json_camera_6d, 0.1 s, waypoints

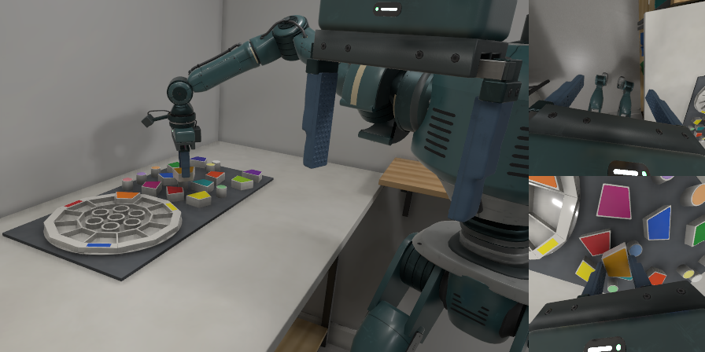R -211 -18 1104, -3 92 40, -30 -39 87, 41. L 83 -3 297, -7 94 32, -67 -28 68, 110. Base. Camera 1215, 7 -94 -32
{"right": {"position": [-0.211, -0.018, 1.104], "rotation": [-0.955, 0.094, -0.283, -0.297, -0.389, 0.872], "gripper": 0.041}, "left": {"position": [0.083, -0.003, 0.297], "rotation": [-0.735, 0.171, -0.656, -0.674, -0.284, 0.682], "gripper": 0.110}, "base": [0.000, 0.000, 0.000]}

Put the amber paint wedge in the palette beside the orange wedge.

{"right": {"position": [-0.282, 0.025, 1.002], "rotation": [-0.908, -0.192, 0.372, 0.419, -0.395, 0.818], "gripper": 0.031}, "left": {"position": [0.083, -0.001, 0.297], "rotation": [-0.735, 0.172, -0.656, -0.674, -0.284, 0.681], "gripper": 0.110}, "base": [0.000, 0.000, 0.000]}
